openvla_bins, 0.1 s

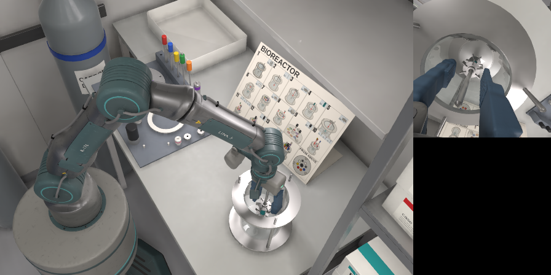R 152 174 1221, 0 60 80, -77 -51 39, 52. Base. Camera 1223, 0 -60 -80

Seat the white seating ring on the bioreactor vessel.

128 118 114 128 128 128 147 128 128 128
